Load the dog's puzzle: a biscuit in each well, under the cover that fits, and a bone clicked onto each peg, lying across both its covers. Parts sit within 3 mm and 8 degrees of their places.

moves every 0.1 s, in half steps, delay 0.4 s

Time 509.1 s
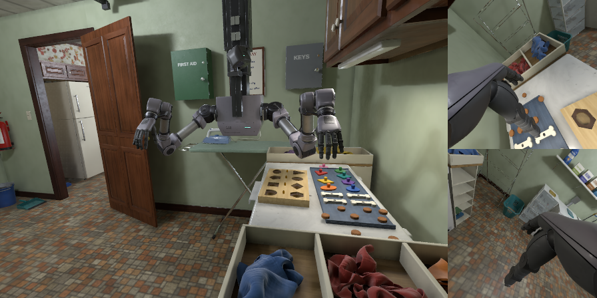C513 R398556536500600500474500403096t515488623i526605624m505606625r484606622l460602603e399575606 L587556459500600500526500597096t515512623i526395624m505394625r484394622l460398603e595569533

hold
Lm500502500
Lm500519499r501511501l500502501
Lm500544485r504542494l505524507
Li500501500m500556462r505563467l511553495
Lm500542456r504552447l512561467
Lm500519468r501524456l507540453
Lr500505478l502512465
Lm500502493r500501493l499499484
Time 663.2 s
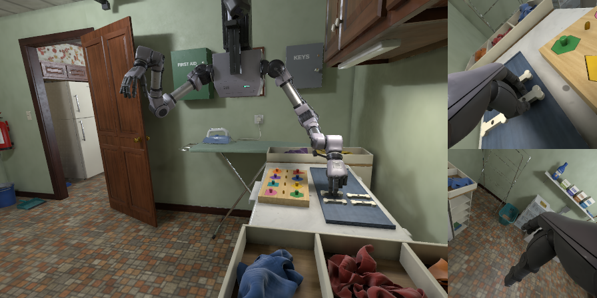C513 R397494523500600500475500403096t515488623i526605624m505606625r484606622l460602603e398512593 L608605482500600499527501596011t514467624i522440625m505441625r489460561l473462555e618538584

L395494552
L396500554498504501500
L399502550r500499499l500499499
L407502547500504500500
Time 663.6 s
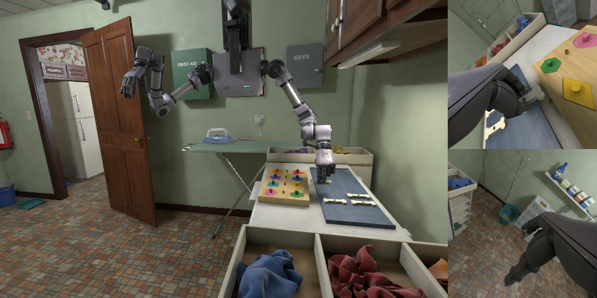C513 R397494523500600500475500403096t515488623i526605624m505606625r484606622l460602603e398512593 L592596490500600498530502595011t514467624i522440625m505441625r488459558l473461553e614540593

L426500537500504500500
L452502525
L476506511499502503500
L491508504
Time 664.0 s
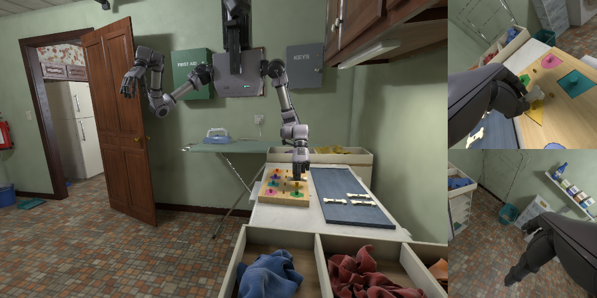C513 R397494523500600500475500403096t515488623i526605624m505606625r484606622l460602603e398512593 L570596501500600497532503595011t514467624i522440625m505441625r488458556l472460552e591548605

hold
L500502500
hold
hold
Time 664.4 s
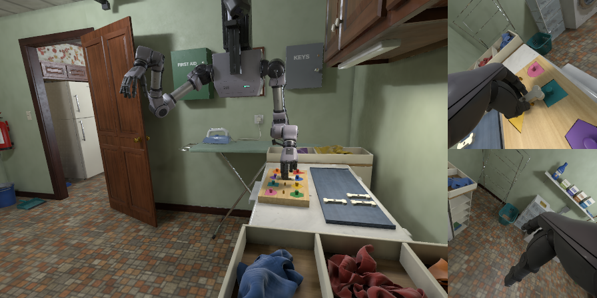C513 R397494523500600500475500403096t515488623i526605624m505606625r484606622l460602603e398512593 L564597505499600497534503594011t514467624i522440625m505441625r488458556l472460551e582549609

hold
L500504500501496502500
L500510500502494503500
L500512500t507462480l500499499
L500514500498498501500
L499516498498498501500
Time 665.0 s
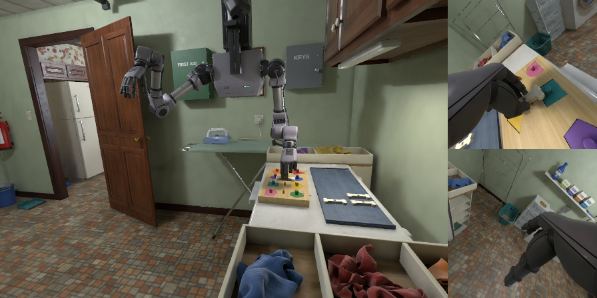C513 R397494523500600500475500403096t515488623i526605624m505606625r484606622l460602603e398512593 L564597505499600497533503594011t514467624i522440625m505441625r488458556l472460551e582549609

L500518500
L500514500
L501510502
L500506500
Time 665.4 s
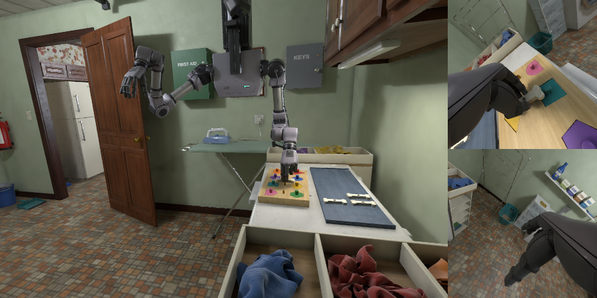C513 R397494523500600500475500403096t515488623i526605624m505606625r484606622l460602603e398512593 L563600505497600497531504595011t515467624i522440625m505441625r488458556l472459551e582549609

hold
hold
hold
L501508504500502500500
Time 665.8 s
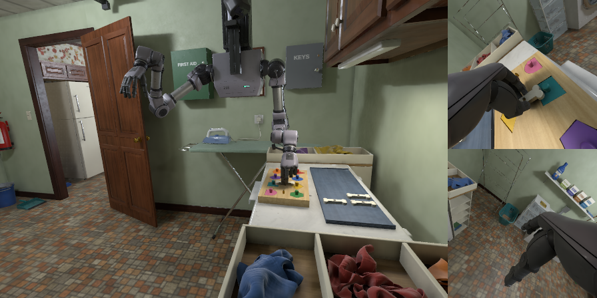C513 R397494523500600500475500403096t515488623i526605624m505606625r484606622l460602603e398512593 L563603505497600497530504595011t515467624i522440625m505441625r488458556l472459551e582549609

L503518508500504500500
L503526512502504499500
L503532515
L504534517
L504536517
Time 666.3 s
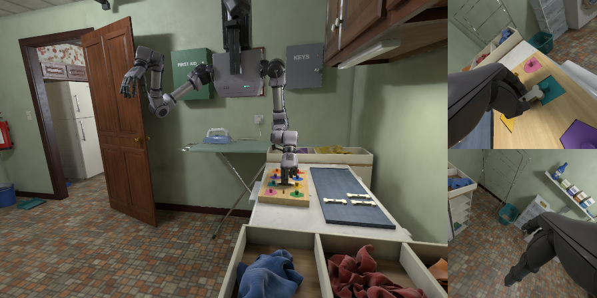C513 R397494523500600500475500403096t515488623i526605624m505606625r484606622l460602603e398512593 L563603505497600497531504595011t515467624i522440625m505441625r488458556l472459551e582549609

hold
L503532515
L502518511
L501504504
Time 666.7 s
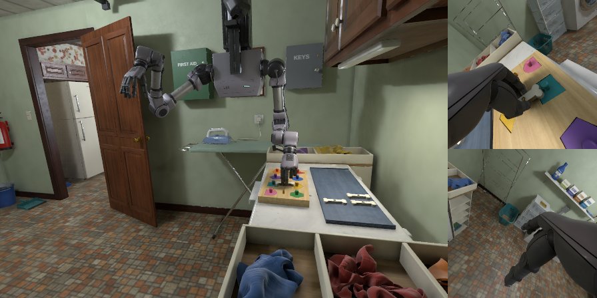C513 R397494522500600500475500403096t515488623i526605624m505606625r484606622l460602603e398512593 L564604505497600495532505594011t516466623i522440625m505441624r488458556l472459551e582549610

L499498503
L500494500
hold
hold
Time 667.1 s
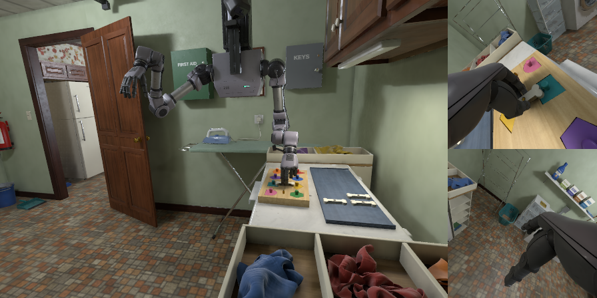C513 R397494523500600500475500403096t515488623i526605624m505606625r484606622l460602603e398513593 L563603505497600497533504594011t516466623i522440625m505440625r488458556l472459551e582549609

L500498500t503470487i499517494m500515493
L500500500t501489497i500506498m500505498
Lt500501500i500499500m500499500
hold
Li500499500m500499500
Lt500500499
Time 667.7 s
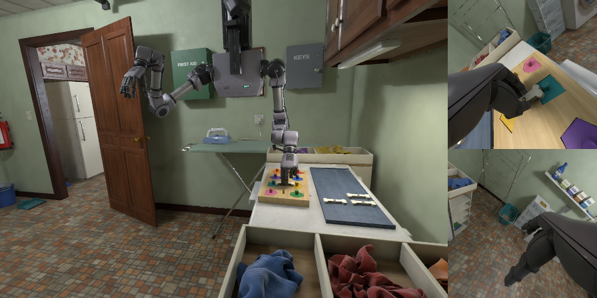C513 R397494523500600500475500403096t515488623i526605624m505606625r484606622l460602603e398512593 L563603505497600497532503595012t515467624i522439626m505440625r488458556l472459551e582549608

L500498500t500502500i500497500m500497500
L500494500t500506500i501493500m500493500r500501503l500501502
L505482497t500509500i501491499m500490499r500502506l500501504
L514470488t500507501i501494500m500493500r500502508l500501504
L540470462500498500500m500497500l500501505
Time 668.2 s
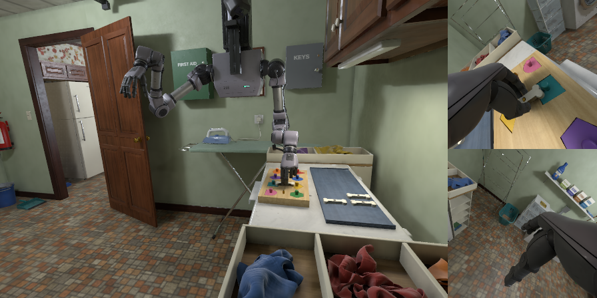C513 R397494523500600500475500403096t515488623i526605624m505606625r484606622l460602603e398512593 L563603505497600498532503595017t515470624i522437626m505438626r488458556l472459551e582549608

L567478434502496499500r500500504l500501504
L584488421503496498500t500499500l500501504
L588496416501496497500t500499500r500500502l500501503
L593498412501496497500
